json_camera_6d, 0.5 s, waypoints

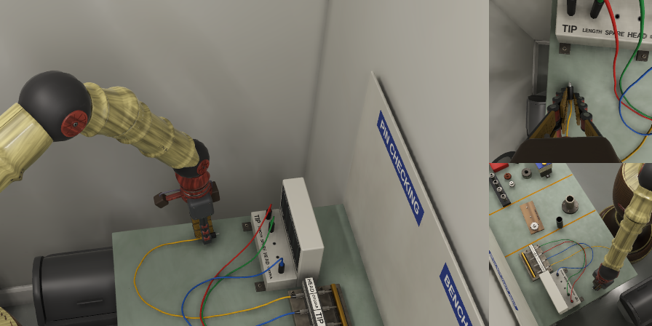R -94 167 1678, 7 64 77, 30 72 -63, 12. Camera 1400, 3 -66 -75
{"arm": {"position": [-0.094, 0.167, 1.678], "rotation": [0.951, -0.276, 0.141, 0.302, 0.719, -0.626], "gripper": 0.012}}

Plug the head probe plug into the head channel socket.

{"arm": {"position": [-0.080, 0.118, 1.613], "rotation": [0.754, -0.405, 0.517, 0.642, 0.289, -0.710], "gripper": 0.000}}
